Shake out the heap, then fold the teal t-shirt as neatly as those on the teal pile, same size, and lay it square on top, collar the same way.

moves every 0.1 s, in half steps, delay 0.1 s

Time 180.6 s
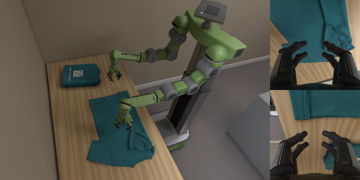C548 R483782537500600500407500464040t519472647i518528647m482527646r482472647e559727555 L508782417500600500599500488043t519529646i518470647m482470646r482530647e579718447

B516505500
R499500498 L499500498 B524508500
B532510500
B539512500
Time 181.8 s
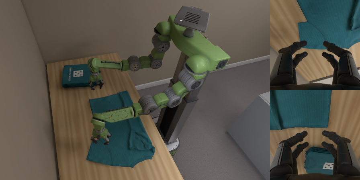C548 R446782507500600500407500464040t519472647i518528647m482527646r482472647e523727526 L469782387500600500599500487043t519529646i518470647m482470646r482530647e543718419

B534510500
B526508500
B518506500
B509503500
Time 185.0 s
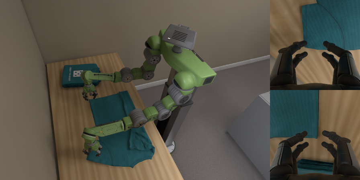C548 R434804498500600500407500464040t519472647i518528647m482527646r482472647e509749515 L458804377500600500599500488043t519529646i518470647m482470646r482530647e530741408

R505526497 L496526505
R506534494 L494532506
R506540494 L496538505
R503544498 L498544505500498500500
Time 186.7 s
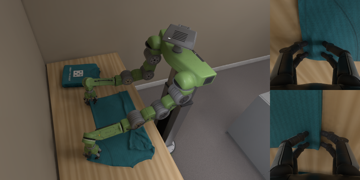C548 R435821497500600500407500464030t519477647i518523647m482523646r482476646e510756515 L456821379500600500599500488036t519526646i518473646m482473646r482526646e526744407

Rt500505500m500496500r500504500 Lt500495500i500504500r500496500
Rt500505500i500494500m500495500r500504501 Lt500495500i500504500m500504500r500496500
Rt500505500i500494500r500504501 Lt500495500i500504500r500496500
Rt500505500i500494500m500495500r500504500 Lt500495500m500504500r500496500
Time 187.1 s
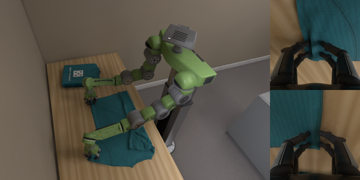C548 R435821497500600500407500464019t519482647i518517647m482518646r482480646e510756515 L456821379500600500599500488027t519520646i518477646m482477646r482522646e526744407

R502504499t500505500i500494500m500495500r500505500 Lt500495500i500504500r500496500
Rt500505500i500494500m500495500r500505500 Lt500495500m500504500r500496500
Rt500505500i500494499m500495500r500505500 Lt500495500i500504501m500503501r500496501
Rt500505500i500493499m500495500r500505500 Lt500495500m500503501r500496501
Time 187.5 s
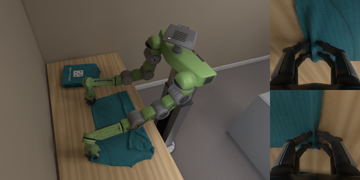C548 R435821497500600500407500464007t519487647i518510647m482513647r482485647e510756515 L456821379500600500599500488017t519515647i518481646m482481646r482517646e526744407

Rt500506500i500493499m500495500r500505500 Lt500495500i500504500m500504500r500496500
Rt500501499i500493499m500495500r500505500 Lt500495500i500505500m500505500r500495500
Rt500500499i500495499m500494500r500505500 Lt500495500i500505500m500505500r500495500
Ri500497498m500493499r500506500 Lt500495500i500505500m500505500r500495500
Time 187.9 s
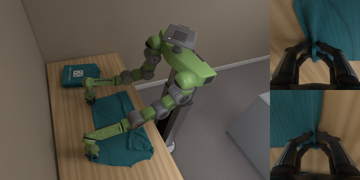C548 R435821497500600500407500464003t519489648i518508648m482509647r482489647e510756515 L456821379500600500599500488008t519509647i518485646m482485646r482512647e526744407

Rm500493499r500507499 Lt500494500i500505500m500505500r500495500
Rt500506497i500489495m500490495r500509496 Lt500496499i500506500m500505500r500494500
Rt500516493i500476488m500477487r500522488 Lt500499499m500505500r500494500
Rt500524487i500465477m500465476r500534478 Li500502499m500506500r500493499
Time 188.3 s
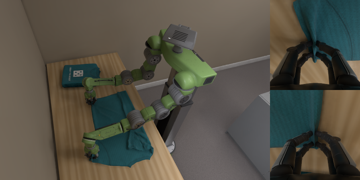C548 R435820497499600500407500464002t519488647i518506647m482507648r482490648e510756515 L456820379500600500599500488003t519506648i518487648m482489647r482509648e526744407

Rt500526486i500463474m500463474r500537476 Lm500507499r500497499
R503506501499500498500t500526485 Lt500496498i500504498m500505498r500494497
Rr500536476 Lt500487494i500518492m500518491r500481490
Lt500479488i500531483m500530482r500468481
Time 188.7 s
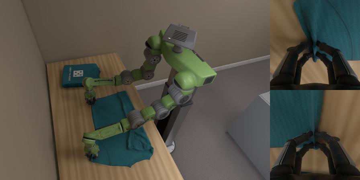C548 R434821497499600500407500464000t519488647i518505647m482506647r482491647e510756515 L456820379500600500599500488003t519507647i518488647m482490648r482509648e526744407

Lt500473483i500538476m500538474r500461473
Lm500537475
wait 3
R505502502 L506498503497500499500
R505498502 L509490504496500500500
R508494502 L513478507491500500500
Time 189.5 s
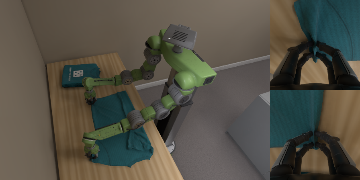C548 R435820497500600500407500464000t519489647i518505647m482506647r482491647e510756515 L456820379500600499599500488000t519506647i518490646m482491647r482507647e527744408

R509488504 L516464507487498501500i500536477
R512482505 L521458509482498501500
R512480505 L524456510482496501500
R512480505 L525458511482494501500
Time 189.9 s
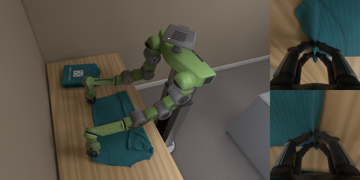C548 R436819497500600500407500464000t519489647i518505647m482506647r482491647e511756515 L458814379499600490599500489000t519506647i518490646m482491647r482507647e532748412

R509482504 L525460511482492501500
R511484503 L527462512482492501500
R512484505 L529464511484490500500
R515486506 L530464513483490498500
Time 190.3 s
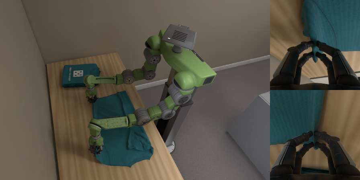C548 R438815498500600500407500464000t519489647i518505647m482506647r482491647e513755516 L463806381498597478600501494000t519506647i518490646m482491647r482507647e539751418

R515486506 L531466515485490497500
R515488506 L533466514487488498500
R512488505 L533468514490486499500
R515490506 L536468514490486499500
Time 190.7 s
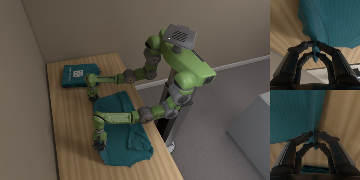C548 R440812499500600500407500464000t519489647i518505647m482506647r482491647e516754516 L469799384500594467600500502000t519506647i518490646m482491647r482507647e544752422

R515488506 L537470516489486497500
R516490505 L538474515489486497500e515504514
R516490505 L538480515490484499500
R517492506501500497500 L539484517492482498500
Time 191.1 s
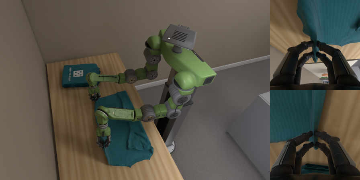C548 R443810500500600500407500464000t519489647i518505647m482506647r482491647e518754517 L477793386504592460599500511000t519506647i518490646m482491647r482507647e548752426

R518492508502500496500 L541484516494480497500
R520494507502500495500 L544488517496478498500
R520496507 L544492517496476498500
R518496508501500497500 L544494517496476498500
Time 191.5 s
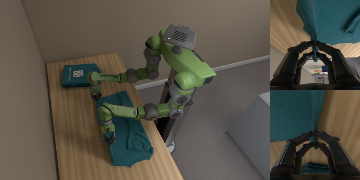C548 R446809501502600501407502464000t519489647i518505647m482506647r482491647e520754518 L485789390511590457597500525000t519506647i518490646m482491647r482507647e553751428

R517498506502500496500 L542496518499478498500
R515500506502500496500 L541504516503478498500
R514502504502500496500 L539510512508476498500e512492498
R514504504 L538516511508476498500e511498496
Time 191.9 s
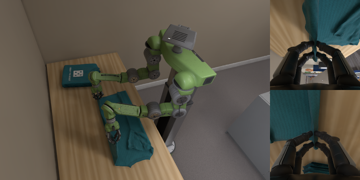C548 R450809503504600502407504464000t519488647i518504647m482506647r482491647e522753518 L494789393518589458592500540000t519506647i518491646m482492647r482507647e558748429

R513506502501500497500e503502501 L536520512508478498500e512496498
R511508503500500496500e500508500 L537524513508478498500e514498497
R512508505502500495500e498508501 L537526513509476500500e514504497
R510508506e500506500 L535524513509478500500e516508496
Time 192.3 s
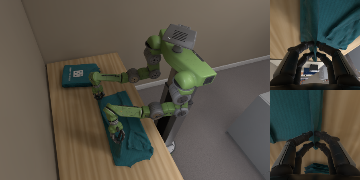C548 R452810503507600502407507464000t519488647i518504647m482506647r482491647e523754518 L501793396525591467584496554000t518506647i518491646m482492647r482507647e561748429

R511508503501500497500e502502499 L535524513510480501500e519508496
R511508503502500496500 L536526512514480504500e526512497
R512508505502500496500 L536528512516482507500e530516497
R512510505502500496500 L535530510516484507500e533520497
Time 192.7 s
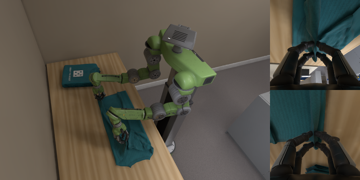C548 R454812504509600503407510464000t519488647i518504647m482506647r482491647e523755518 L509799399528593478575493565000t518506647i518491646m482492647r482507647e566750428

R512510505502500495500 L535532510516486507500
R511510503 L533532509517486509500
R509508504502500496500 L531532510517486509500
R511510503502500496500 L530530508518488511500
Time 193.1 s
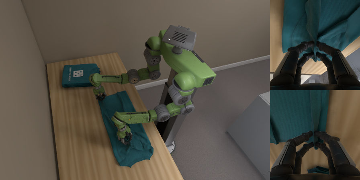C548 R456814505512599504408513464000t519488647i518504647m482506647r482491647e523756519 L515805401524597492569489572000t518506647i518491646m482492647r482507647e574754428

R508508502502500496500 L527528508519492512500
R508508502501500497500 L525526507517496513500
R508506502501500497500 L522522506514496513500
R506506503501500497500 L517516506512496509500
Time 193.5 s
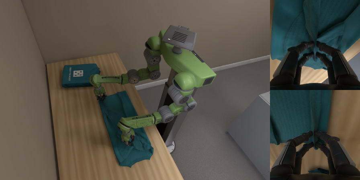C548 R457816505515599506408516464000t519488647i518504647m482506647r482491647e523756518 L520811403516599505565486574000t518506647i518491646m482492647r482507647e581758429

R505504502 L514512504508498507500
L507506501505498504500
hold
hold
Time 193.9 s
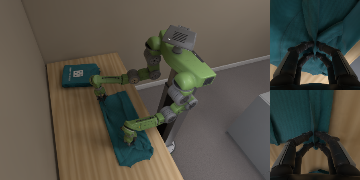C548 R458817506516598506408517464000t519488647i518504647m482506647r482491647e524757518 L523814404510599512565484575000t518506647i518491646m482492647r482507647e585760430

hold
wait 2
L500500500
hold
hold
